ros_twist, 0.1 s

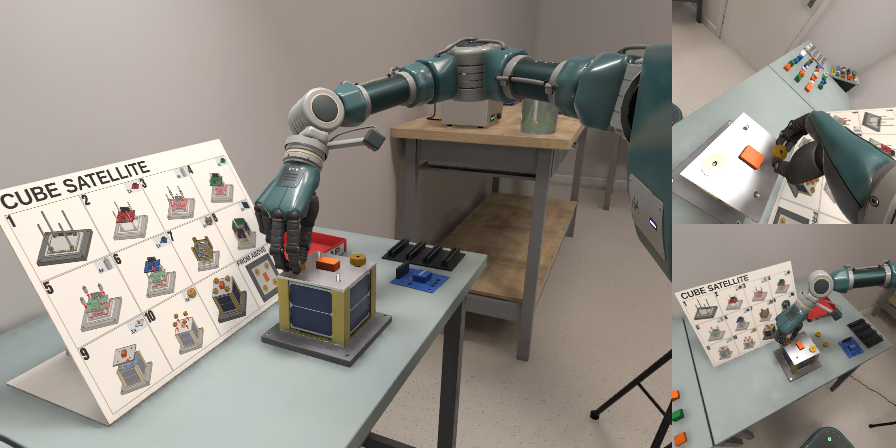R 527 -75 124, 2 0 -100, 11 99 0, 16, tips 16 33 124, 24 65 125, 6 63 125, -10 43 56, -22 42 51. Base. Camera 269 620 420, 26 -91 -31, -96 -27 -1

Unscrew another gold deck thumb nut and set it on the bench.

twist: {linear: {x: 0.005, y: 0.002, z: -0.001}, angular: {x: 0.03, y: -0.02, z: 1.94}}
gripper: {position: 0.002}
thumb: {thumb_x: 0.000, thumb_y: 0.000, thumb_z: 0.000}
index: {index_x: 0.000, index_y: 0.000, index_z: 0.000}
middle: {middle_x: 0.000, middle_y: 0.000, middle_z: 0.000}
ring: {ring_x: 0.000, ring_y: 0.000, ring_z: 0.000}
little: {little_x: 0.000, little_y: 0.000, little_z: 0.000}
cmd_vel: {linear: {x: 0.000, y: 0.000}, angular: {z: 0.00}}
